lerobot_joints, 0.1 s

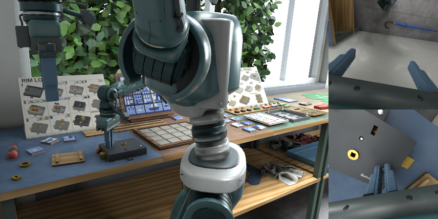R joints 59 50 -86 114 -117 81 -111, 375 -193 43, 1 -1 -100, 5 100 -1, 8. L joints 18 128 4 137 133 -79 78, 252 299 359, -1 -1 -100, -64 76 0, 110. Torso joints 446. Base. Camera -84 737 452, 24 -94 -25, -97 -25 2
{"right_j1.pos": 59.0, "right_j2.pos": 49.5, "right_j3.pos": -86.0, "right_j4.pos": 113.6, "right_j5.pos": -117.0, "right_j6.pos": 80.6, "right_j7.pos": -111.2, "right_grip.pos": 7, "left_j1.pos": 17.7, "left_j2.pos": 128.3, "left_j3.pos": 3.9, "left_j4.pos": 137.0, "left_j5.pos": 133.0, "left_j6.pos": -79.2, "left_j7.pos": 77.9, "left_grip.pos": 100, "t1.pos": 445.9, "forward.pos": 0.0, "left.pos": 0.0, "turn_left.pos": 0.0}

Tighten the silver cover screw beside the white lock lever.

{"right_j1.pos": 55.8, "right_j2.pos": 49.2, "right_j3.pos": -82.3, "right_j4.pos": 113.6, "right_j5.pos": -118.2, "right_j6.pos": 82.5, "right_j7.pos": -83.9, "right_grip.pos": 0, "left_j1.pos": 17.8, "left_j2.pos": 128.2, "left_j3.pos": 3.8, "left_j4.pos": 137.0, "left_j5.pos": 133.0, "left_j6.pos": -79.3, "left_j7.pos": 77.9, "left_grip.pos": 100, "t1.pos": 445.9, "forward.pos": 0.1, "left.pos": 0.0, "turn_left.pos": 0.0}
